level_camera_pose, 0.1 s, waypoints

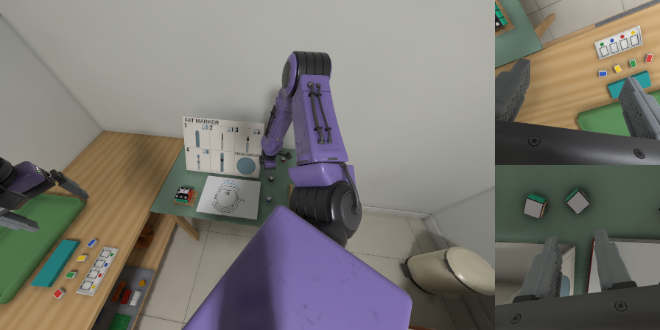R 101 700 499, -1 100 0, 10 0 -100, 36. L -456 378 160, 0 100 0, -64 0 -77, 94. Base. Head -50 52. Camera 1530, 0 79 61, 100 0 0
R525675375499600500510500400036 L386594290500600500436500423094 B500500500 E500500

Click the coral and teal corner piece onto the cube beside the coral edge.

R539677390499600500505500400036 B500500501 E501500
